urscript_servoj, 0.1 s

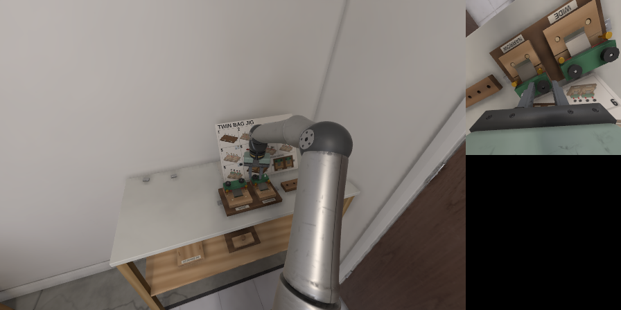R joints 39 42 34 86 -26 59 -156, 596 -174 82, 0 -1 -100, 40 92 0, 34. Torso joints 451. Base. Camera 15 123 677, 77 -25 -59, -31 -95 0
servoj([0.6873, 0.7389, 0.5880, 1.5066, -0.4567, 1.0320, -2.7163])
rq_move(175)
set_torso([0.451])
set_base([0.000, 0.000, 0.0000])

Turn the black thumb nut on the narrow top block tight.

servoj([0.6881, 0.7392, 0.5885, 1.5060, -0.4554, 1.0327, -2.7180])
rq_move(204)
